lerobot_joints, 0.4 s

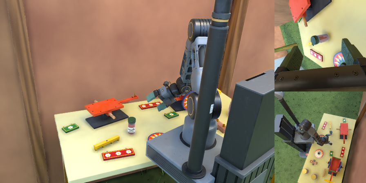R joints 32 23 140 86 49 -91, 403 -49 913, 52 56 -64, -11 -70 -71, 94. Torso joints 507. Base. Camera -498 811 1585, 70 -57 -44, -62 -79 4
{"j1.pos": 32.3, "j2.pos": 23.3, "j3.pos": 139.8, "j4.pos": 86.1, "j5.pos": 49.2, "j6.pos": -90.8, "grip.pos": 100, "t1.pos": 507.3, "forward.pos": 0.0, "left.pos": 0.0, "turn_left.pos": 0.0}

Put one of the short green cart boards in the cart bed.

{"j1.pos": 37.8, "j2.pos": 32.5, "j3.pos": 134.7, "j4.pos": 107.2, "j5.pos": 36.5, "j6.pos": -127.5, "grip.pos": 100, "t1.pos": 507.3, "forward.pos": 0.0, "left.pos": 0.0, "turn_left.pos": 0.0}
